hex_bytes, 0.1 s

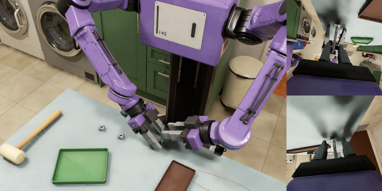R 58 737 576, 60 71 -37, 52 0 85, 47. L 82 672 560, -74 50 46, -53 0 -85, 27. Camera 764, 0 68 73, 100 0 0

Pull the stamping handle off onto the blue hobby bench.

8008008008008008008088147FB822800800800B69
